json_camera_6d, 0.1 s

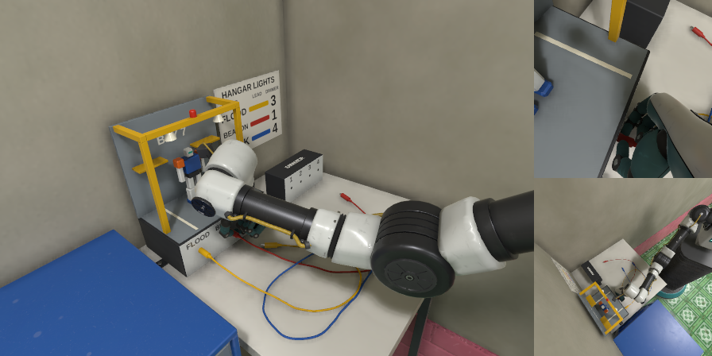R -77 131 728, -39 84 37, 66 -2 75, 0, tips 17 36 105, 19 56 108, 7 45 63, -10 44 55, -22 42 51. Base. Camera 497, -7 -87 -48
{"arm": {"position": [-0.077, 0.131, 0.728], "rotation": [-0.639, -0.541, 0.547, 0.662, -0.024, 0.749], "gripper": 0.000, "thumb": [0.017, 0.036, 0.105], "index": [0.019, 0.056, 0.108], "middle": [0.007, 0.045, 0.063], "ring": [-0.010, 0.044, 0.055], "little": [-0.022, 0.042, 0.051]}, "base": [0.000, 0.000, 0.000]}

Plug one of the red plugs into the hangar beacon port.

{"arm": {"position": [-0.076, 0.131, 0.727], "rotation": [-0.641, -0.541, 0.545, 0.659, -0.024, 0.751], "gripper": 0.000, "thumb": [0.021, 0.051, 0.097], "index": [0.022, 0.039, 0.097], "middle": [0.007, 0.045, 0.063], "ring": [-0.010, 0.044, 0.055], "little": [-0.022, 0.042, 0.051]}, "base": [0.000, 0.000, 0.000]}
